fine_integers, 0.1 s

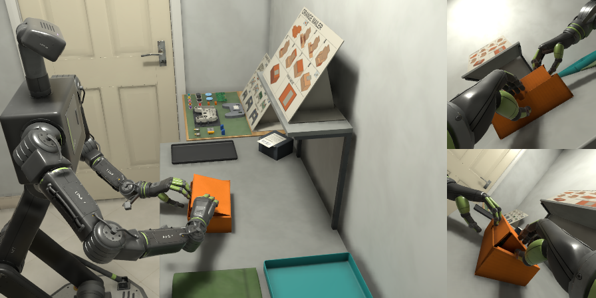R 502 -90 853, 26 67 -70, 20 67 72, 21, tips 15 34 123, 21 72 125, 4 69 125, -12 65 122, -27 68 109. L 434 14 827, 82 -28 -51, -48 15 -86, 40, tips 15 -19 125, 21 -74 126, 4 -74 125, -13 -74 121, -27 -77 109. Base. Camera 422 -1322 1850, 10 85 -52, 99 -13 -1
50191,-8989,85290,4335,27168,11359,2091,1498,3423,12316,2132,7164,12530,412,6865,12475,-1242,6492,12171,-2725,6775,10934,43422,1418,82679,-13605,18765,-10813,4014,1479,-1894,12473,2113,-7395,12567,384,-7422,12515,-1259,-7426,12125,-2747,-7713,10939,0,0,0

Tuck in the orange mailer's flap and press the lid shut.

50073,-8872,84908,4316,27218,11305,2335,1498,3021,12366,2131,6865,12479,412,6966,12475,-1244,6483,12174,-2729,6755,10932,43274,1427,82892,-13647,18940,-10689,4116,1470,-1906,12472,2116,-7405,12569,438,-7545,12600,-1317,-7531,12133,-2745,-7729,10939,0,14,1
